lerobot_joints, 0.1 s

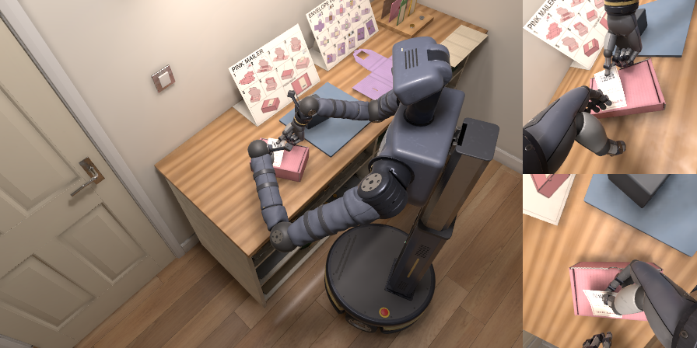R joints 25 20 -33 109 29 -92 162, 542 -79 934, 55 67 -50, -14 -52 -84, 0, tips 16 42 123, 17 53 124, 6 45 63, -10 43 55, -22 42 51. L joints 49 28 -53 97 64 -77 -7, 515 54 951, -13 7 -99, -48 87 12, 72, tips 15 -4 124, 21 -90 125, 4 -90 126, -13 -91 121, -27 -92 108. Torso joints 769. Base. Camera 29 816 2184, 33 -47 -82, -89 -45 -11
{"right_j1.pos": 25.2, "right_j2.pos": 20.3, "right_j3.pos": -33.3, "right_j4.pos": 109.0, "right_j5.pos": 29.4, "right_j6.pos": -92.3, "right_j7.pos": 161.7, "right_grip.pos": 0, "right_thumb_x.pos": 15.6, "right_thumb_y.pos": 42.3, "right_thumb_z.pos": 123.3, "right_index_x.pos": 16.8, "right_index_y.pos": 53.3, "right_index_z.pos": 124.4, "right_middle_x.pos": 6.4, "right_middle_y.pos": 45.1, "right_middle_z.pos": 62.6, "right_ring_x.pos": -10.3, "right_ring_y.pos": 43.1, "right_ring_z.pos": 55.5, "right_little_x.pos": -22.3, "right_little_y.pos": 42.1, "right_little_z.pos": 50.6, "left_j1.pos": 48.9, "left_j2.pos": 28.1, "left_j3.pos": -53.1, "left_j4.pos": 96.9, "left_j5.pos": 63.6, "left_j6.pos": -76.8, "left_j7.pos": -7.1, "left_grip.pos": 75, "left_thumb_x.pos": 15.0, "left_thumb_y.pos": -3.6, "left_thumb_z.pos": 124.3, "left_index_x.pos": 21.1, "left_index_y.pos": -90.4, "left_index_z.pos": 125.4, "left_middle_x.pos": 3.9, "left_middle_y.pos": -90.1, "left_middle_z.pos": 125.6, "left_ring_x.pos": -12.5, "left_ring_y.pos": -91.0, "left_ring_z.pos": 121.2, "left_little_x.pos": -27.3, "left_little_y.pos": -92.2, "left_little_z.pos": 107.8, "t1.pos": 769.2, "forward.pos": 0.0, "left.pos": 0.0, "turn_left.pos": 0.0}

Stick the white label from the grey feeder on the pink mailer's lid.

{"right_j1.pos": 22.5, "right_j2.pos": 19.7, "right_j3.pos": -30.5, "right_j4.pos": 107.8, "right_j5.pos": 29.7, "right_j6.pos": -89.7, "right_j7.pos": 159.0, "right_grip.pos": 0, "right_thumb_x.pos": 18.0, "right_thumb_y.pos": 48.9, "right_thumb_z.pos": 121.1, "right_index_x.pos": 17.3, "right_index_y.pos": 47.4, "right_index_z.pos": 122.3, "right_middle_x.pos": 6.4, "right_middle_y.pos": 45.2, "right_middle_z.pos": 62.5, "right_ring_x.pos": -10.4, "right_ring_y.pos": 43.3, "right_ring_z.pos": 55.1, "right_little_x.pos": -21.9, "right_little_y.pos": 42.1, "right_little_z.pos": 50.8, "left_j1.pos": 48.8, "left_j2.pos": 28.2, "left_j3.pos": -53.1, "left_j4.pos": 97.0, "left_j5.pos": 63.5, "left_j6.pos": -76.7, "left_j7.pos": -7.1, "left_grip.pos": 75, "left_thumb_x.pos": 14.9, "left_thumb_y.pos": -3.6, "left_thumb_z.pos": 124.3, "left_index_x.pos": 21.1, "left_index_y.pos": -90.4, "left_index_z.pos": 125.4, "left_middle_x.pos": 3.9, "left_middle_y.pos": -90.2, "left_middle_z.pos": 125.6, "left_ring_x.pos": -12.5, "left_ring_y.pos": -91.2, "left_ring_z.pos": 121.2, "left_little_x.pos": -27.4, "left_little_y.pos": -91.9, "left_little_z.pos": 107.8, "t1.pos": 769.5, "forward.pos": 0.0, "left.pos": 0.0, "turn_left.pos": 0.0}
